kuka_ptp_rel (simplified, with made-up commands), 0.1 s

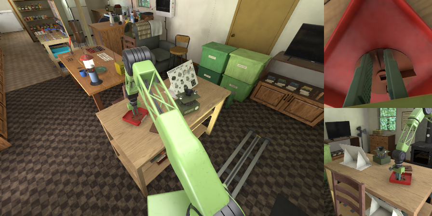R joints -20 63 86 0 31 0, 916 308 6, 0 0 -100, 34 -94 0, 20. Torso joints 816. Base. Head -8 43. Camera 22 183 892, 72 -10 -68, -14 -99 0

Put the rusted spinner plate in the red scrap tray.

PTP_REL {A1 0.00, A2 -0.27, A3 0.09, A4 0.00, A5 0.17, A6 0.00}
